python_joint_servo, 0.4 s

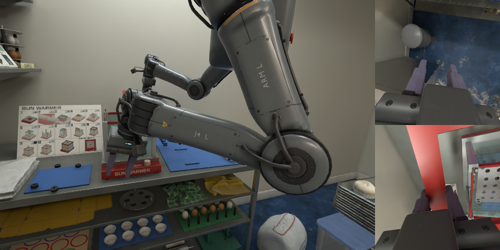R joints 38 10 -1 77 42 -99 91, 653 -383 340, 31 -6 -95, -65 71 -26, 32. L joints -33 4 3 137 -37 -82 -8, 296 224 208, 34 0 -94, -67 -70 -25, 42. Torso joints 664. Base. Camera -86 626 482, 39 -89 -25, -91 -41 5
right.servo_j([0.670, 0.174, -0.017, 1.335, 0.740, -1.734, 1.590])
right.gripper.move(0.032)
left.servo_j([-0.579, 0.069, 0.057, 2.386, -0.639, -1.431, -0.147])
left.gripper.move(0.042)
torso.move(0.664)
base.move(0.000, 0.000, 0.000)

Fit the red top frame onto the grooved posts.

right.servo_j([0.893, 0.049, -0.165, 0.925, 0.703, -1.806, 1.737])
right.gripper.move(0.000)
left.servo_j([-0.580, 0.067, 0.057, 2.386, -0.639, -1.430, -0.148])
